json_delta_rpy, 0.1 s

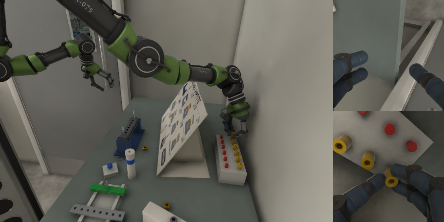R 686 -409 90, 11 3 -99, 5 100 4, 5, tips 0 -11 145, 12 11 147, -12 11 147. L 386 198 166, 50 -19 -85, -56 67 -48, 50, tips 0 34 146, 12 -33 147, -12 -33 147. Base. Camera 74 -750 533, 53 70 -47, 80 -60 2

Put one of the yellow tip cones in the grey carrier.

{"right": {"position": {"x": -0.3, "y": 1.2, "z": 23.3}, "grip": 0.00}}
